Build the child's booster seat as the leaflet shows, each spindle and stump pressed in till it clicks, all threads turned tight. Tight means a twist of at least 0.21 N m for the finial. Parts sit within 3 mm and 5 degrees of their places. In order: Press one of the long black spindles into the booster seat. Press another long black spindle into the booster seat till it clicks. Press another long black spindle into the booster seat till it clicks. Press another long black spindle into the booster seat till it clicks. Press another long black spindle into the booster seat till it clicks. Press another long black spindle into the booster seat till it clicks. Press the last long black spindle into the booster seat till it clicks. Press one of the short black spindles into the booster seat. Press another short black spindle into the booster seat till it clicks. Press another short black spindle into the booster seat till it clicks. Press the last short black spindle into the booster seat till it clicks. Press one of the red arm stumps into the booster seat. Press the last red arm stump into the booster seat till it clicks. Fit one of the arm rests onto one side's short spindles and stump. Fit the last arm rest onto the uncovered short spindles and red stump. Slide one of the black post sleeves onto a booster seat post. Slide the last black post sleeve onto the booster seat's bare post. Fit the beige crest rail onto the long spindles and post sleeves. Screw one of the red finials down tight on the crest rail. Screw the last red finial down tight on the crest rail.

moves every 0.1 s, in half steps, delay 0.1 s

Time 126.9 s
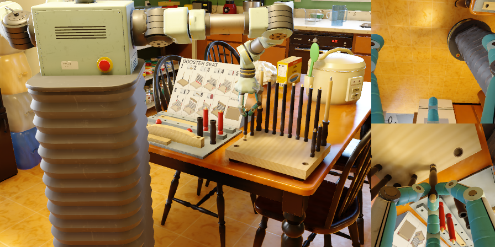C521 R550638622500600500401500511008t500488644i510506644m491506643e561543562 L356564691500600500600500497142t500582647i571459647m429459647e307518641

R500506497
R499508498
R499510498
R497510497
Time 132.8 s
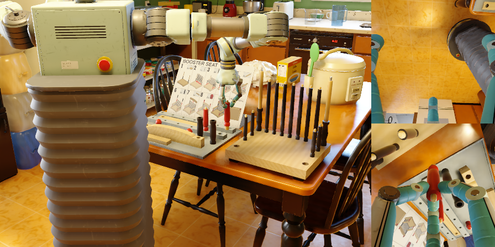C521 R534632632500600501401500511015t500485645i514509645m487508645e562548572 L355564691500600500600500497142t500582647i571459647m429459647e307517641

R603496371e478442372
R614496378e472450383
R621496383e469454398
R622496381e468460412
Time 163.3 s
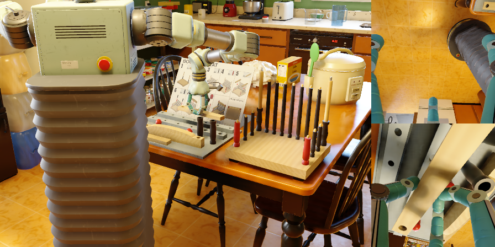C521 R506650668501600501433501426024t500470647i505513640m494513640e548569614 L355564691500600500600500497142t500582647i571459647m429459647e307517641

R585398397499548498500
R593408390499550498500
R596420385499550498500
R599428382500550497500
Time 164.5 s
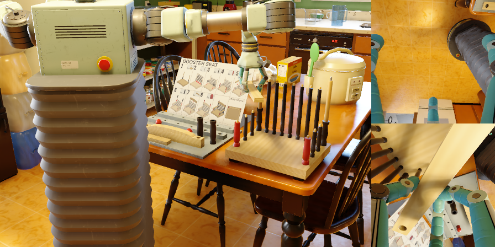C521 R554611614505600500400505500024t500470647i505514640m494514640e557536545 L356564691500600500600500497142t500582647i571459647m429459647e307517641

R635432421499548496500e476472450
R638434428499548496500e485478473
R642436433499550496500
R642440435497548497500
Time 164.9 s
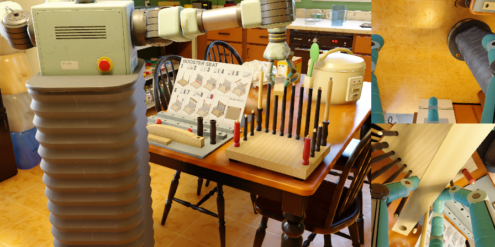C521 R576601601506600498404506527024t500470647i505514640m494514640e553531535 L356564691500600500600500497142t500582647i571459647m429459647e307518641

R632450439497546497500
R618462445497540497500i486480485m514481486
R586484459500530497500
R556500474500520497500
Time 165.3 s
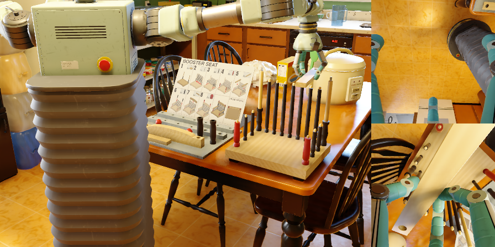C521 R599592591505600496415507552024t500470647i505514640m494514640e553528537 L356564691500600500600500497142t500582647i571459647m429459647e307518641

R527508485
R509504492
hold
hold
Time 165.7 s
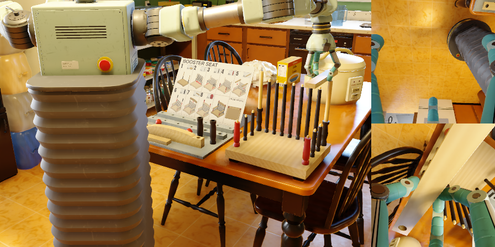C521 R607593587506600496419507559024t500470647i505514640m494513640e554528539 L356564691500600500600500497142t500582647i571459647m429459647e307518641

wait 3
R496498498
hold
hold
R496496498
hold
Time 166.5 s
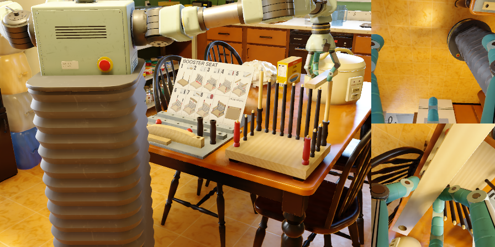C521 R606593587506600495419508559024t500470647i505514640m494513640e554528539 L356564691500600500600500497142t500582647i571459647m429459647e307518641

hold
R499498498498500501500
R500504500497500503500
R501514502
R500524500
R499528498
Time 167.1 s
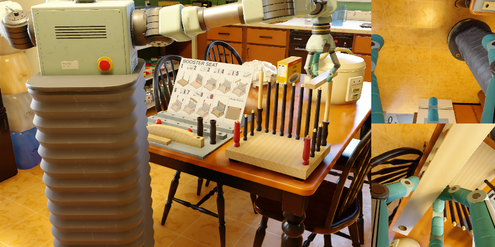C521 R606594588505600494419507559024t500470647i505514640m494513640e555529540 L356564691500600500600500497142t500582647i571459647m429459647e307518641

R497524497
R496516498
R496508495e502514499
R493504495i486479485m514480485e502510499
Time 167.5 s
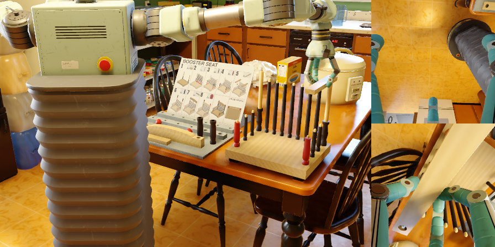C521 R607599588505600494419507559024t500470647i505514640m494513640e555531540 L356564691500600500600500497142t500582647i571459647m429459647e307518641

R495504494
hold
R497502497498500501500
R499504498492500506500
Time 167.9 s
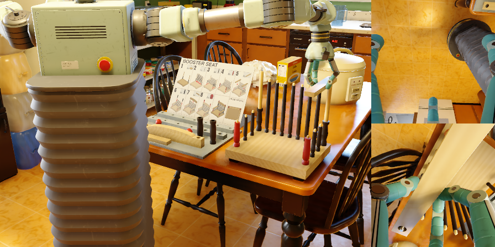C521 R606600587505600494419508559024t500470647i505513640m494513640e555532540 L356564691500600500600500497142t500582647i571459647m429459647e307518641

R500504500485500510500
R500504503480500514500
R500500503480500514500i485481485m514482486
R498500501485500510500
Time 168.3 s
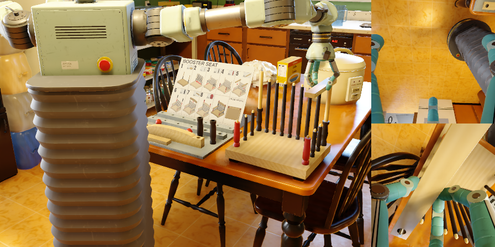C521 R607601588500599488419507558024t500470647i505513640m494513640e557532545 L356564691500600500600500497142t500582647i571459647m429459647e307518641

hold
hold
R497496497
hold
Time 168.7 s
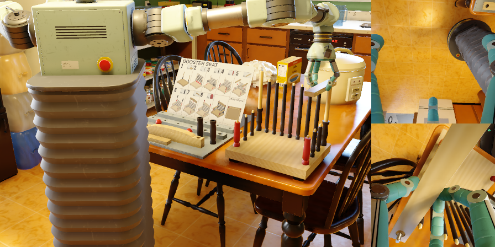C521 R607602588496598481419508558024t500470647i505514640m494514640e558532550 L356564691500600500600500497142t500582647i571459647m429459647e307518641

hold
R497514497501498502500
R497532497
R497552497
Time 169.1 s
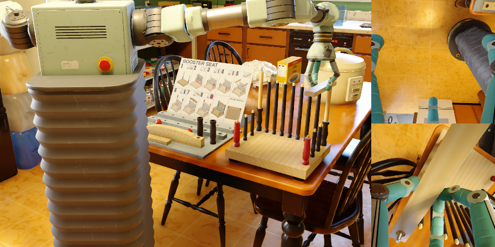C521 R607602588496598482419507558024t500470647i505514640m494514640e558532550 L356564691500600500600500497142t500582647i571459647m429459647e307518641

R499564498
R499570498
R497572500
R496572498
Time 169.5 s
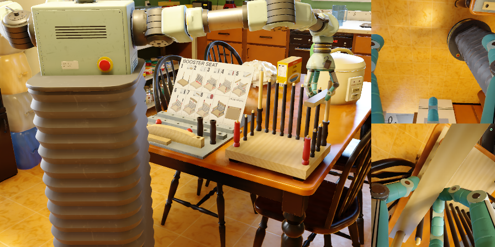C521 R607612588495598482418507557024t500470647i505514640m494514640e559536552 L356564691500600500600500497142t500582647i571459647m429459647e307518641

R496572498
R497572497
R497570497
R496564498
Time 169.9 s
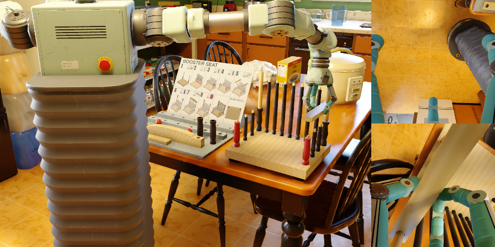C521 R607625588495598482418507557024t500470647i505514640m494514640e560540555 L356564691500600500600500497142t500582647i571459647m429459647e307518641

R497552500
R499540498
R499528498
R497522497
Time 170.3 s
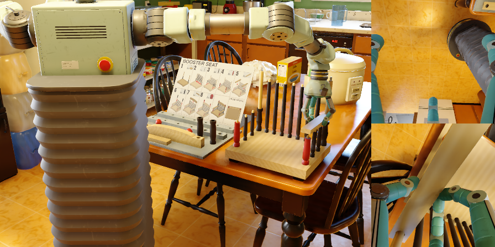C521 R607635588495598482418507557024t500470647i505514640m494514640e561543559 L356564691500600500600500497142t500582647i571459647m429459647e307518641

R497518497
hold
R497504500
hold
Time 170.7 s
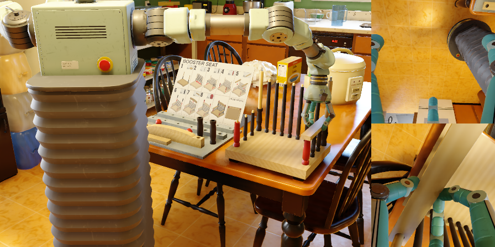C521 R607639588496598482418507557024t500470647i505514640m494514640e561544561 L356564691500600500600500497142t500582647i571459647m429459647e307518641

hold
R497496500t500525489i488485489m511486490
R497492500t500509497i496495497m504495497
R497490500t500499500i501500500m499500500e500504494
R497490497t500498500i502501500m499501500
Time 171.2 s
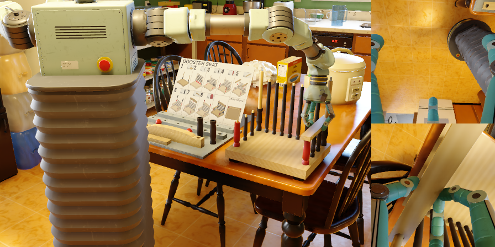C521 R607639588496598482418507557024t500469647i505514640m494514640e561544561 L356564691500600500600500497142t500582647i571459647m429459647e307518641

Rt500497500i503501500m498502500
R499488496t500501500i500500499m500500499
R497470497t500496499i507503501m493503501
R494450500500498500500t500488500i521509505m479506505
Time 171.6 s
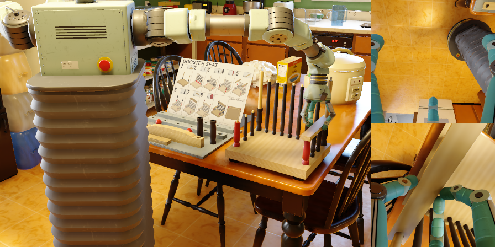C521 R607638588495598482418507557030t500466647i508515640m492515640e561545560 L356564691500600500600500497142t500582647i571459647m429459647e307518641

R474434509500492500500t500480500i532511506m470510506
R449428520500484500500t500476500i534512504m466512505
R410442539500478500500t500474499i532512501m468514502
R379462555500474497500t500473499i528513500m471514500e492478465
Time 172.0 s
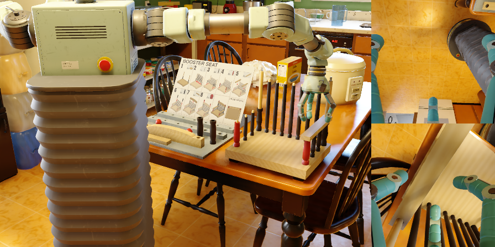C521 R604629589496598482416507554078t500447647i537525647m464524646e560541555 L356564691500600500600500497142t500582647i571459647m429459647e307518641

R357486566502470499500t500481501i524512500m476512500
R349502569500468500500t500491501i516508500m484508500
R346512569500468500500t500495499m492504499
R346520569500468500500t500497499i502501500
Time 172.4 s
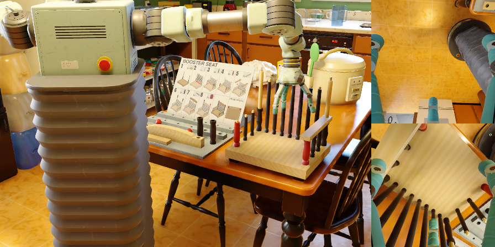C521 R580625601501598482408508538142t500420648i570541647m430541647e559538551 L355564691500600500600500497142t500582647i571459647m429459647e307517641

R346524569501468502500t500498500
R346524569501468502500
R346524569501468502500t500501500
R346524569500470500500
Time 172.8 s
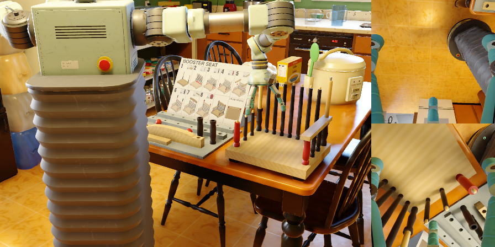C521 R558629611504598482403508522142t500417647i571541647m429541646e561540558 L356564691500600500600500497142t500582647i571459647m429459647e307517641

R348524568500470500500
R348526568500470500500
R348524568501468502500
R348526568501468502500e470570651
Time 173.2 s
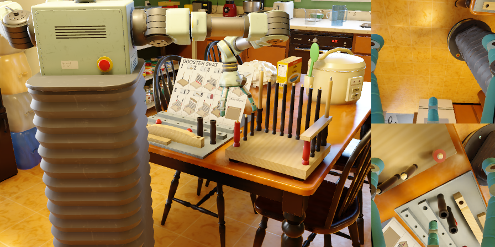C521 R533634623507598483400508505142t500418647i571541647m429541646e561549576 L355564691500600500600500497142t500582647i571459647m429459647e307517641

R348524568503468500500
R349524569502468499500
R348524568502468499500
R348524568500468500500
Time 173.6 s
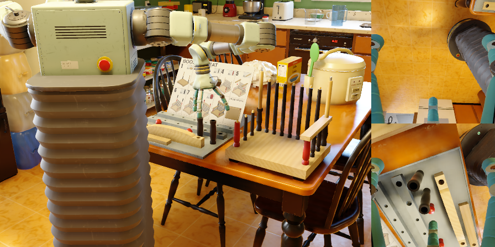C521 R506639636511598485402509485142t500418647i571541647m429541646e552564607 L355564691500600500600500497142t500582647i571459647m429459647e307517641

R348524568501468502500
R348524568501468502500
R350528567503468500500
R350532567503468500500
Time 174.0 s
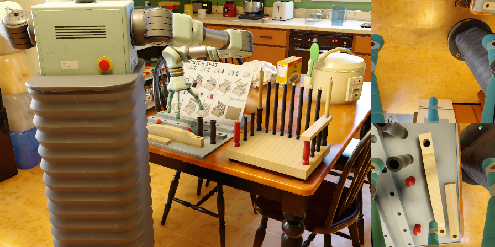C521 R484643646513598487405508469142t500418647i571541647m429541646e539571625 L355564691500600500600500497142t500582647i571459647m429459647e307517641

R354540566502468499500
R357548566501470502500
R372564559503470500500
R391576547501472502500
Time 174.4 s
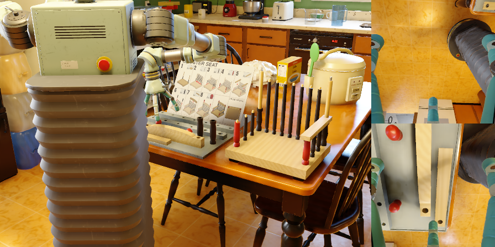C521 R460649658515598490412509452142t500418647i571541647m429541646e517578643 L355564691500600500600500497142t500582647i571459647m429459647e307517641

R428576529503478500500
R463566515501486502500
R490542503
hold
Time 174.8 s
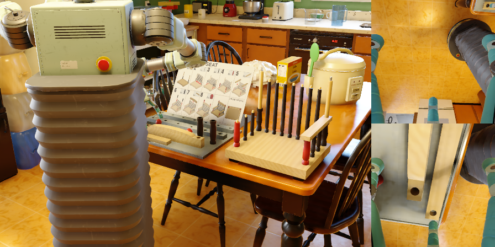C521 R445662664517598492420509441142t500418647i571541647m429541646e500585648 L355564691500600500600500497142t500582647i571459647m429459647e307517641

hold
hold
hold
hold
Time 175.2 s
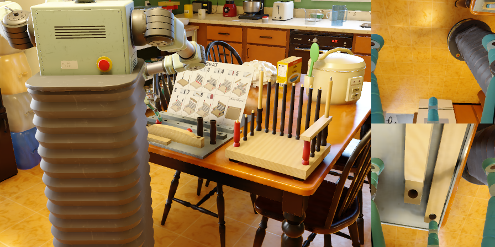C521 R445664665516598493420509440142t500418647i571541647m429541646e500587647 L355564691500600500600500497142t500582647i571459647m429459647e307517641

hold
R503498497
hold
hold
R503498497
